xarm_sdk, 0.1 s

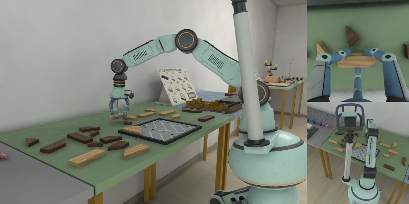R 552 251 846, 4 0 -100, 53 85 3, 47, tips 0 -30 145, 25 12 145, -32 19 147. Base. Camera -335 1126 1130, 59 -79 -17, -80 -61 2
arm.set_servo_cartesian([551.5, 250.8, 846.4, 178.5, 1.9, 147.9])
arm.set_gripper_position(280)
arm.move_thumb(0.0, -29.5, 145.3)
arm.move_index(24.9, 11.5, 145.4)
arm.move_middle(-32.3, 18.5, 146.7)
base.move(0.0, 0.0, 0.0)

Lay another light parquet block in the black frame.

arm.set_servo_cartesian([497.7, 263.0, 850.4, 178.0, 2.2, 158.4])
arm.set_gripper_position(190)
arm.move_thumb(0.0, -25.0, 143.8)
arm.move_index(16.9, 14.3, 143.1)
arm.move_middle(-18.8, 9.8, 142.7)
base.move(-0.2, -0.1, 0.0)
